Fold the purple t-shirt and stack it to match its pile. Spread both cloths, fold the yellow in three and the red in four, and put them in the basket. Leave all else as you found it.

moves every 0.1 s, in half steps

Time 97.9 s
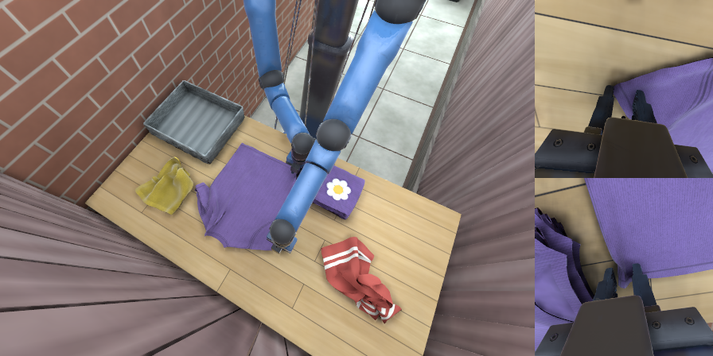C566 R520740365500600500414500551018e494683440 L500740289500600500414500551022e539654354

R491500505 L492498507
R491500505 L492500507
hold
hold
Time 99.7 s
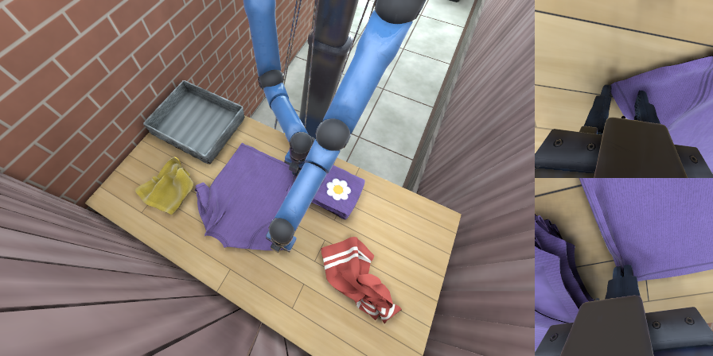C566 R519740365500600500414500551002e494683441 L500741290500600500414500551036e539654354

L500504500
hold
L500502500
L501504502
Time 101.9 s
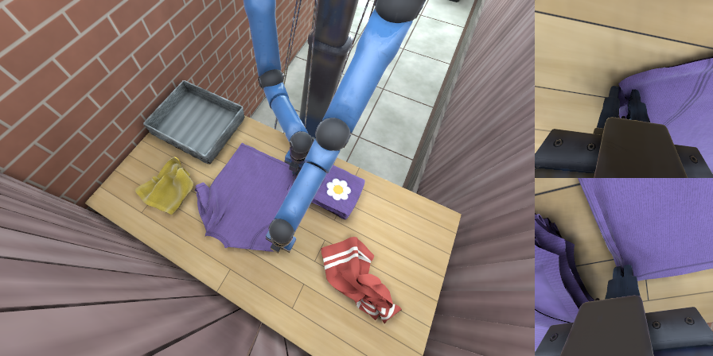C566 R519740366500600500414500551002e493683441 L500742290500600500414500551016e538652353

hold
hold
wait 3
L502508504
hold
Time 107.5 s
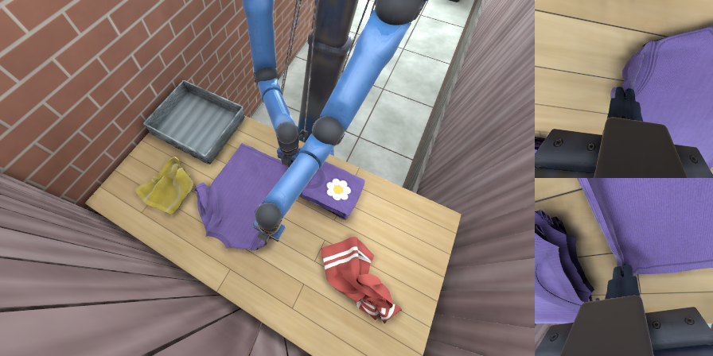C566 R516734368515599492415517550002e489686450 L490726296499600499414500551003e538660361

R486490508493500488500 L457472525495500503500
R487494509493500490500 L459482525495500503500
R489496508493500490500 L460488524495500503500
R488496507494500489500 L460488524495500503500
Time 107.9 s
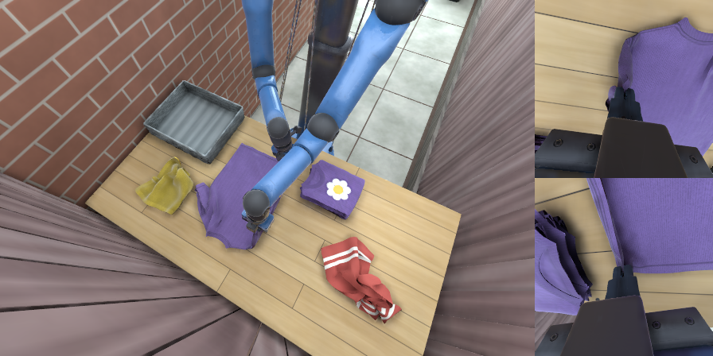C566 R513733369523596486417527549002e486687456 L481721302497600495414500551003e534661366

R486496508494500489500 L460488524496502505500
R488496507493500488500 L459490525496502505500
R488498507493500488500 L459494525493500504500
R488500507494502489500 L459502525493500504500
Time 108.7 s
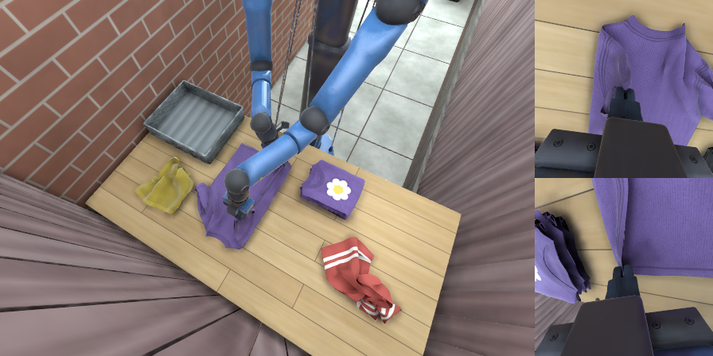C566 R506732373539589477423546545002e484688466 L462721313490598484414500551003e529663374

R486506508493500488500 L457516525491500505500
R487510509492500486500 L456528524489500506500
R487510509492500486500 L457532525489500506500
R486510508492500486500 L457532525490500507500
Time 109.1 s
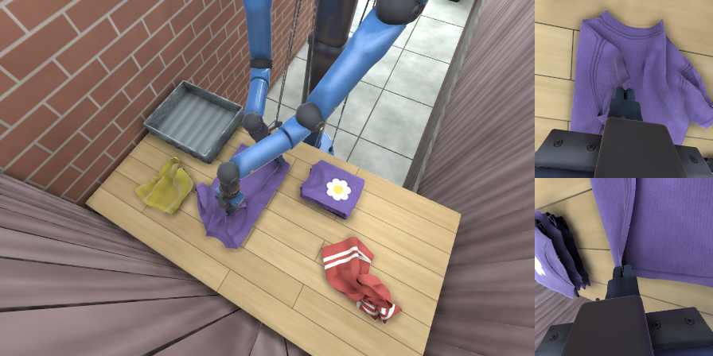C566 R503734375548583472429555543002e484688470 L452727319486596477414500551003e525663378

R489512506493500488500 L468538520492500507500
R493512504493500490500 L480546513493502504500
R495514503493502492500 L482548509495502503500
R496514505495502491500 L486544508496500505500
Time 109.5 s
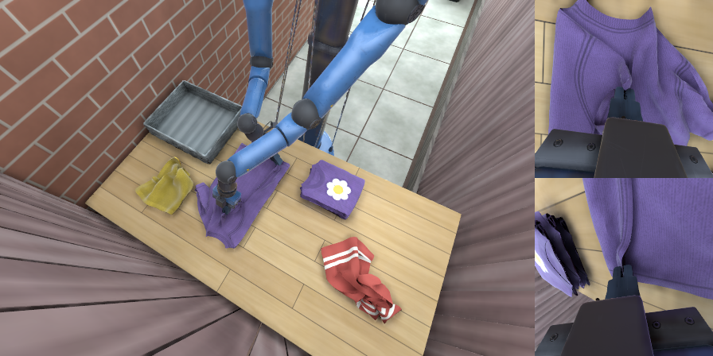C566 R502737375554578467433563540002e484688473 L447737322483595472414500552003e522662380

R498508501496500493500 L492524507
R500502500 L497508504498500501500
hold
hold
hold
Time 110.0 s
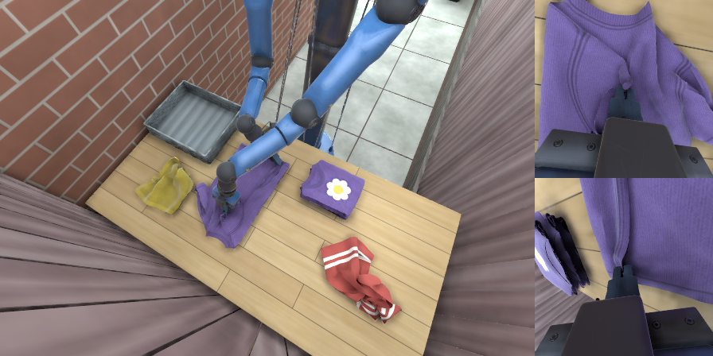C566 R501738376555576467434565539002e485688474 L446739322482594471414500552003e522661380

hold
R498500501498500496500 L500500500490498494500
R498500501497500495500 L501498502478496489500
R498500501496500493500 L499498503475496486500
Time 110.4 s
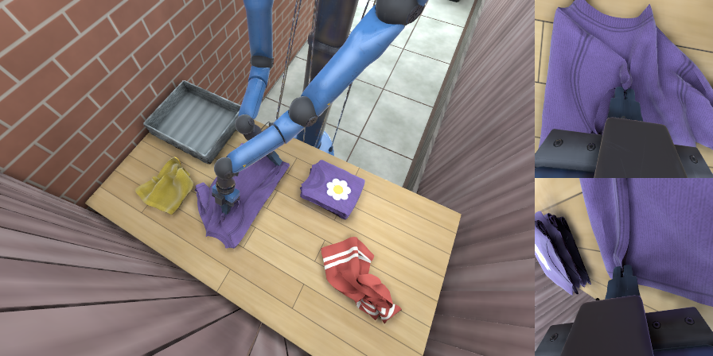C566 R501738376557574466436567538002e485688474 L446739323488591461414509549003e520661382

R499498503496500493500 L499498503475496486500
R497500504496500493500 L499496503475496486500
R498500501497500495528 L501496502475496488527
R498498501498500496500 L500496500486498494500
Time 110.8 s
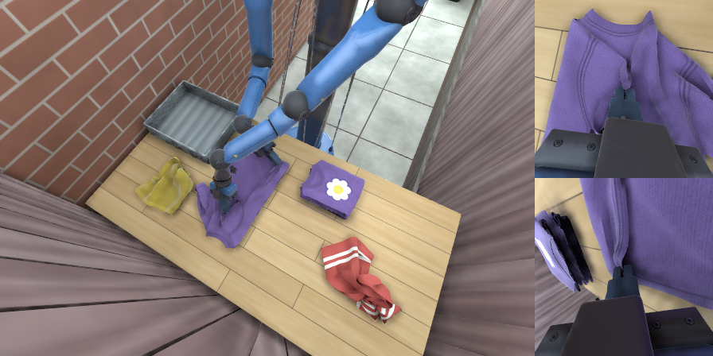C566 R501738376560571464439570537002e485688474 L446738323497584447414525544003e515658386

R498496501 L498496501495500498500
R500496500
R500496500 L498496501
R498496501
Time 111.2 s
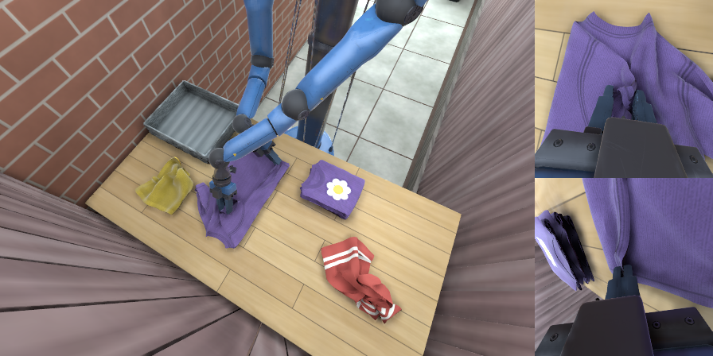C566 R500737376561571464439571536002e485688474 L446738323497583445414526544030e514658386

R496494502 L496494502
R490490507 L489490508501500502500
R483488511 L481486515503500505500
R480486513 L475484518505502504500
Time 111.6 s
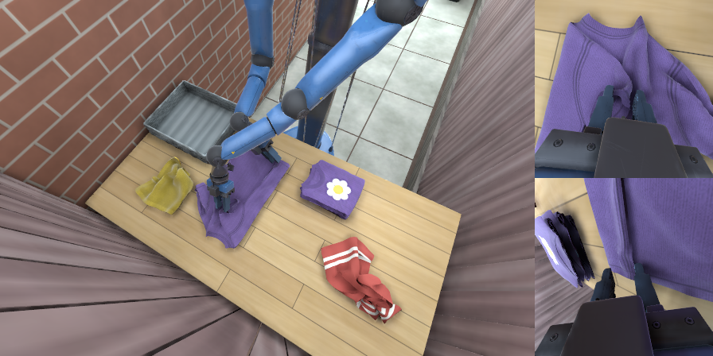C566 R498735378561570464440571536030e485688475 L443735325495584446413524544030e514658387

R480484513 L477482517505502504500
R481480510503500505500 L492474515508502507500
R484476509505500509500 L513468516515502508500
R488474507506500511500 L523462517517502507500
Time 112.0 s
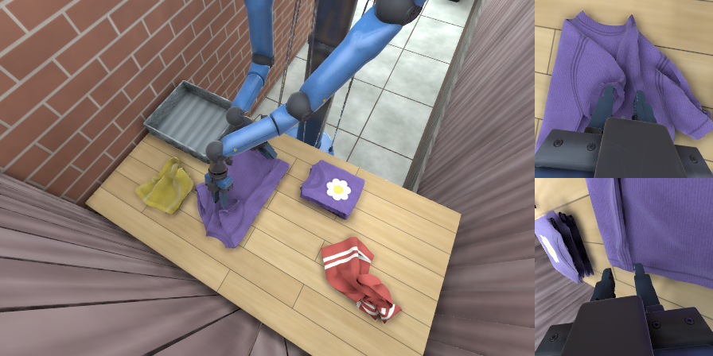C566 R494731380558574465437567538030e486688476 L442729329490588453413516547030e519663389

R488474507506500511500 L523460517517502507500
R486474508505500509500 L521460518517502507500
R484474509507500508500 L519460519517504507500
R484474509507500510500 L518462517517504507500
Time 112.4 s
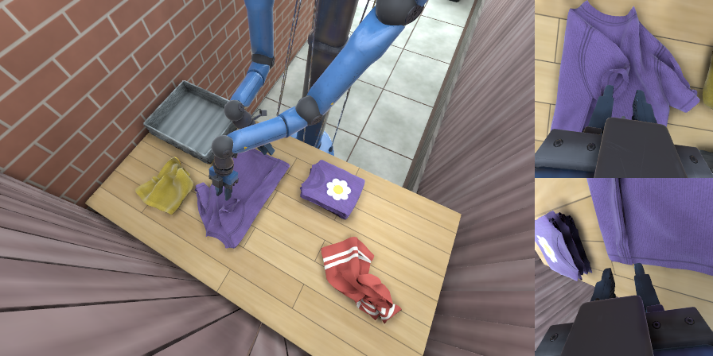C566 R490725382552579469432561541030e486688476 L447720333484593465414505551030e527669390

R486476508506498511500 L519464515516502505500
R494486506 L512476509
R499496503501500502500 L505492504503500501500
L500500500
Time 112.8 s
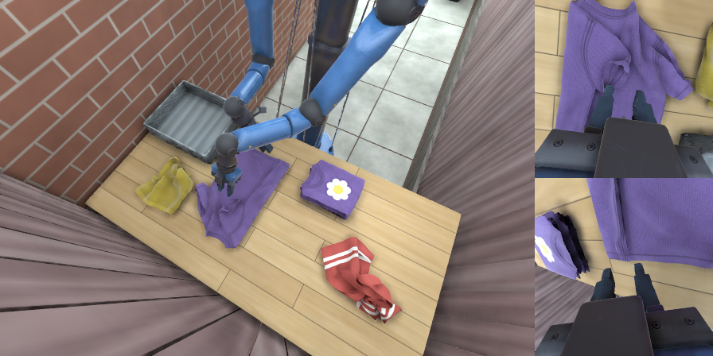C566 R489722383549582471430557542030e485688475 L449716335482594471414500552030e529671389

hold
hold
hold
R500494500 L500494500
R500482500e500482500 L501482502e500482500
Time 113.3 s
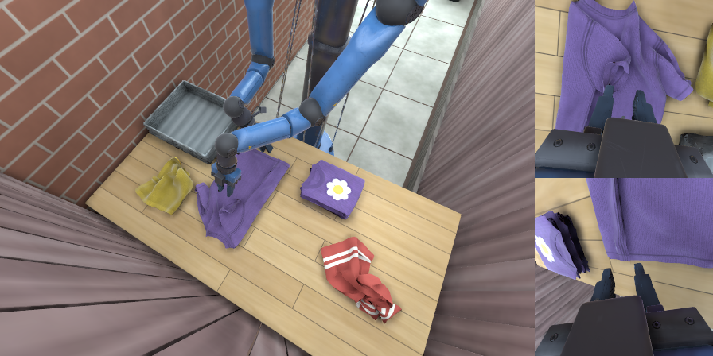C566 R489722383549582471430557542030e485688475 L449716334482594471414500552030e529671389

R500466500e500464500 L501466502e500464500
R500462500e500458500 L500460500e500456500
R501468502e500466500 L500468500e499466498
R500482500e500482500 L500482500e500480500
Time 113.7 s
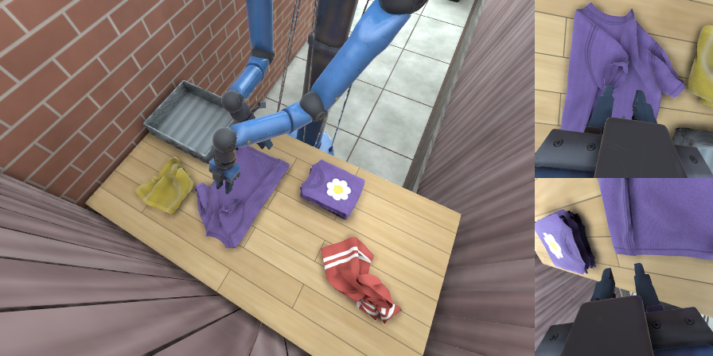C566 R489714383549582470430558542030e485680475 L449708335482594471414500552030e529663389

hold
hold
hold
hold
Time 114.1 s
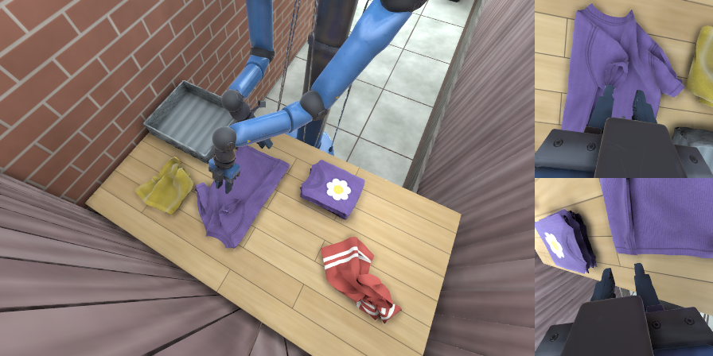C566 R489714383549582471430558542030e485680475 L449708334483594471414500552030e529662389

R458494502504500512504 L534502509505500497504
R415490503508502523500 L567508519509500495500
R398488500511502528500 L577512520509500495500
R396488501511502528500 L577510520511500494500
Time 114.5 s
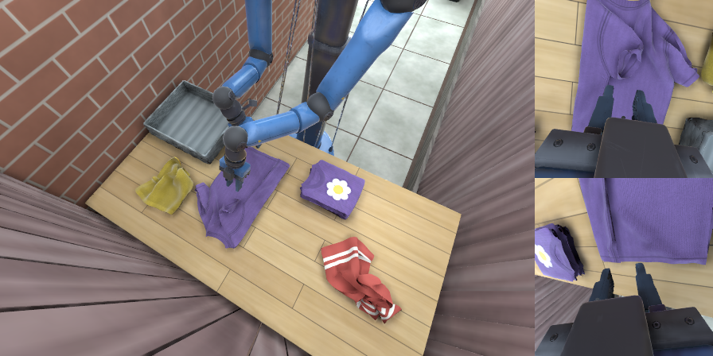C566 R474712383538589474423546545034e483680469 L460709338485596476414500552032e537668392

R394488502511502528500 L578510519511500494500
R394488502511502528500 L577512520510500493500
R394486501511502528500 L577512520510498493500
R399488498511502528500 L570510524511498494500
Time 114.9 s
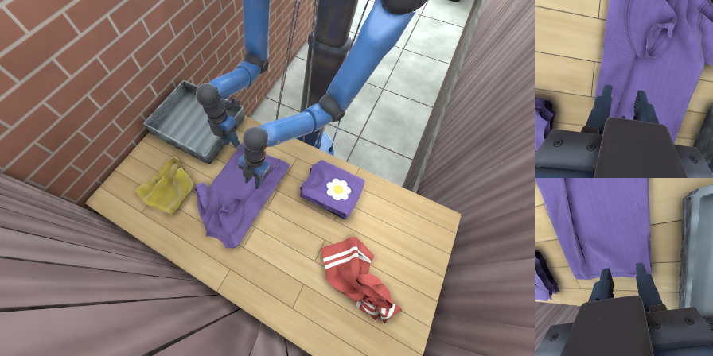C566 R451710384518596481417526549034e478679460 L477712342489598483414500551034e548673395

R420504475509500520500 L542514541509500495500
R443522449508500511500 L513520559508500493500
R452528437509500509500 L499524569508500493500
R454528436508500507500 L496524568509500495500
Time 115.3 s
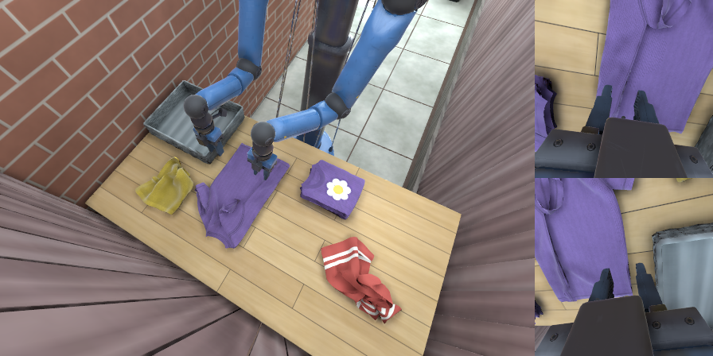C566 R437713375508599488415513550034e471676448 L483716353493599489414500551034e553676401

R456528435508500507500 L499522569509500495500
R457528437508500507500 L500522571509500495500
R457528437508500507500 L499522569509500495500
R459528436508500507500 L499522569509500495500
